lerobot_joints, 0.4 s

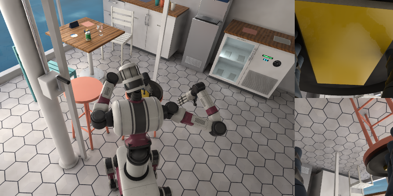R joints 136 127 104 141 -79 -97 -75, 348 -480 919, 34 0 -94, 0 100 0, 126, tips 0 -75 145, 23 74 147, 0 74 147, -23 74 147. L joints 128 -14 72 68 -87 -68 -26, 640 -188 794, 25 -9 -96, 33 95 0, 126, tips 0 75 145, 23 -73 147, 0 -73 147, -23 -73 147. Torso joints 66. Camera -658 241 2005, 69 -25 -68, -25 -96 10
{"right_j1.pos": 135.6, "right_j2.pos": 127.1, "right_j3.pos": 104.3, "right_j4.pos": 141.4, "right_j5.pos": -79.4, "right_j6.pos": -96.9, "right_j7.pos": -74.9, "right_grip.pos": 100, "right_thumb_x.pos": 0.0, "right_thumb_y.pos": -75.3, "right_thumb_z.pos": 145.1, "right_index_x.pos": 23.0, "right_index_y.pos": 73.7, "right_index_z.pos": 146.7, "right_middle_x.pos": 0.0, "right_middle_y.pos": 73.7, "right_middle_z.pos": 146.7, "right_ring_x.pos": -23.0, "right_ring_y.pos": 73.7, "right_ring_z.pos": 146.7, "left_j1.pos": 128.1, "left_j2.pos": -14.3, "left_j3.pos": 72.0, "left_j4.pos": 68.0, "left_j5.pos": -86.9, "left_j6.pos": -67.7, "left_j7.pos": -26.1, "left_grip.pos": 100, "left_thumb_x.pos": 0.0, "left_thumb_y.pos": 74.5, "left_thumb_z.pos": 145.1, "left_index_x.pos": 23.0, "left_index_y.pos": -73.3, "left_index_z.pos": 146.6, "left_middle_x.pos": 0.0, "left_middle_y.pos": -72.7, "left_middle_z.pos": 146.8, "left_ring_x.pos": -23.0, "left_ring_y.pos": -72.7, "left_ring_z.pos": 146.7, "t1.pos": 66.5}

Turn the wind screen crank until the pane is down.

{"right_j1.pos": 135.5, "right_j2.pos": 127.0, "right_j3.pos": 104.1, "right_j4.pos": 141.4, "right_j5.pos": -79.6, "right_j6.pos": -96.9, "right_j7.pos": -74.9, "right_grip.pos": 100, "right_thumb_x.pos": 0.0, "right_thumb_y.pos": -75.3, "right_thumb_z.pos": 145.1, "right_index_x.pos": 23.0, "right_index_y.pos": 73.6, "right_index_z.pos": 146.8, "right_middle_x.pos": 0.0, "right_middle_y.pos": 73.6, "right_middle_z.pos": 146.8, "right_ring_x.pos": -23.0, "right_ring_y.pos": 73.6, "right_ring_z.pos": 146.8, "left_j1.pos": 133.9, "left_j2.pos": -11.0, "left_j3.pos": 75.9, "left_j4.pos": 73.0, "left_j5.pos": -83.4, "left_j6.pos": -73.4, "left_j7.pos": -24.3, "left_grip.pos": 100, "left_thumb_x.pos": 0.0, "left_thumb_y.pos": 74.6, "left_thumb_z.pos": 145.1, "left_index_x.pos": 23.0, "left_index_y.pos": -72.7, "left_index_z.pos": 146.9, "left_middle_x.pos": 0.0, "left_middle_y.pos": -72.1, "left_middle_z.pos": 146.9, "left_ring_x.pos": -23.0, "left_ring_y.pos": -71.9, "left_ring_z.pos": 146.8, "t1.pos": 67.1}
